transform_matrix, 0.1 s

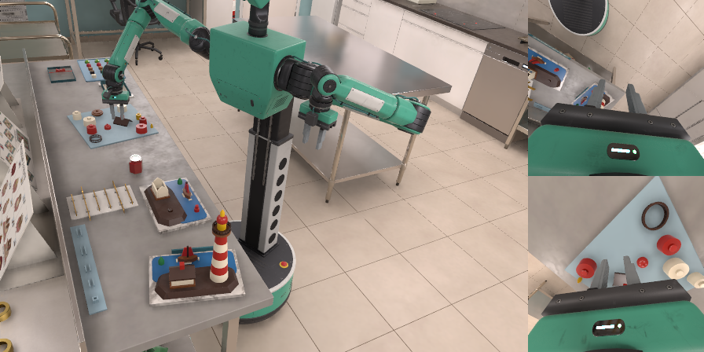R 311 -570 106, 0 2 -100, 68 -73 -1, 28. L 306 450 411, 0 -2 -100, 1 100 -2, 40. Base. Camera 1384 1017 1085, -68 -47 -56, -61 78 10
right matrix: 0.734 0.679 0.004 0.311 0.678 -0.734 0.016 -0.570 0.014 -0.009 -1.000 0.106; gripper: 0.028
left matrix: -1.000 0.010 -0.003 0.306 0.010 1.000 -0.019 0.450 0.003 -0.019 -1.000 0.411; gripper: 0.040
base: 0.000 0.000 0.000

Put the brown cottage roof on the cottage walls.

right matrix: 0.827 0.562 -0.003 0.274 0.562 -0.827 0.013 -0.607 0.005 -0.013 -1.000 0.101
left matrix: -1.000 0.009 -0.003 0.306 0.010 1.000 -0.019 0.450 0.003 -0.019 -1.000 0.411
